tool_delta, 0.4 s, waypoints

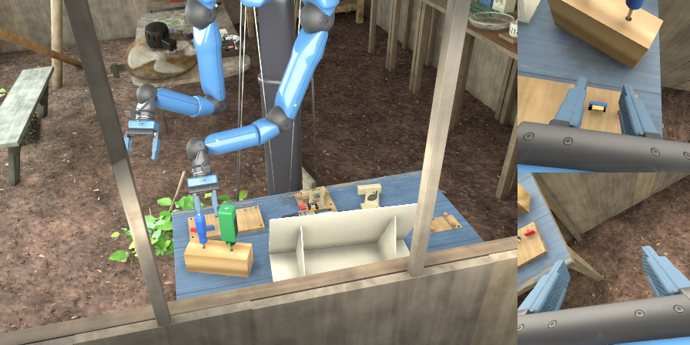R -469 850 1393, -12 72 -68, -98 0 17, 94. L -228 953 1181, 13 68 -72, -98 0 -18, 43. Base. Camera 1854, -4 56 83, 100 7 0

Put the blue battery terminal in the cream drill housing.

R500500500 L470499529 B500500500
